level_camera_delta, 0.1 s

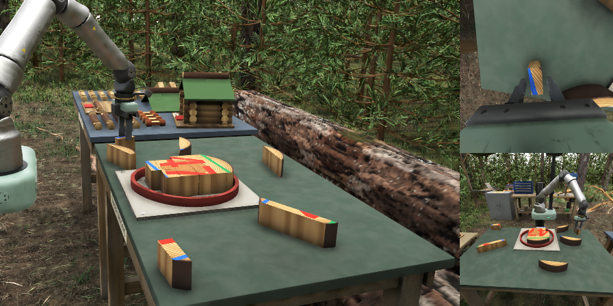R -352 428 1664, 0 100 0, 62 0 -79, 43. Base. Camera 497, 1 28 96, 100 -4 0

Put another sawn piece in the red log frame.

R500500500500500500476
